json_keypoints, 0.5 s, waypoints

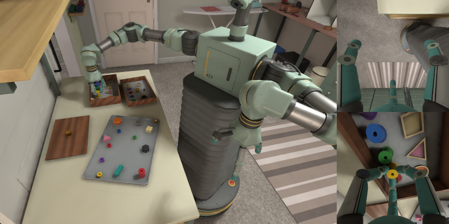R 415 -613 47, 0 0 -100, -23 97 0, 21, tips 0 -19 146, 15 9 146, -17 9 146. L 363 268 240, 0 0 -100, 0 -100 0, 142, tips 0 82 147, 71 -41 147, -71 -41 147. Base. Camera 802 389 764, -53 -53 -66, -72 69 3
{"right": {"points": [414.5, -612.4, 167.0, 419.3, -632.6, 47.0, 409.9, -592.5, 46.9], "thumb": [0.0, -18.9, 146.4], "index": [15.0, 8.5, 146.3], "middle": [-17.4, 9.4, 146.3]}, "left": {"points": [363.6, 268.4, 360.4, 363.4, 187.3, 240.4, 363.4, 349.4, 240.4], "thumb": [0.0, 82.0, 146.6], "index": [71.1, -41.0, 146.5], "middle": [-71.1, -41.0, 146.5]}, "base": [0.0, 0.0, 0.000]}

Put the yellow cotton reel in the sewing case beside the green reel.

{"right": {"points": [414.7, -612.5, 166.9, 420.4, -636.7, 47.0, 409.0, -588.8, 46.9], "thumb": [0.0, -23.2, 146.0], "index": [19.3, 11.2, 146.1], "middle": [-21.4, 11.3, 146.1]}, "left": {"points": [363.5, 268.4, 360.4, 363.4, 187.3, 240.5, 363.4, 349.4, 240.4]}, "base": [-0.1, 0.0, 0.000]}
